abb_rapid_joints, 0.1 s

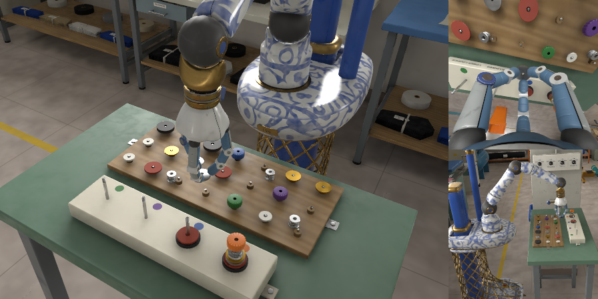R joints -19 33 -18 86 10 62 -73, 569 54 991, 0 -1 -100, 30 95 -1, 17, tips 0 -16 147, 15 9 147, -15 9 147. Torso joints 541. Base. Camera 1065 374 1498, -69 -38 -62, -50 87 2
MoveAbsJ [-18.6,33.5,-17.7,86.4,10.2,61.8,-73.4], vmax, fine, tool0;
g_MoveTo 17.4;
Set_thumb [0.0,-16.0,146.8];
Set_index [14.6,8.6,147.2];
Set_middle [-14.7,8.8,147.2];
Set_torso [540.6];
Set_base [0.0,0.0,0.0];

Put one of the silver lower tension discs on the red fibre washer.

MoveAbsJ [-17.0,41.2,-16.6,70.0,10.8,70.4,-71.6], vmax, fine, tool0;
g_MoveTo 2.8;
Set_thumb [0.0,-0.5,138.8];
Set_index [-5.4,-2.9,134.7];
Set_middle [4.8,-2.7,134.7];
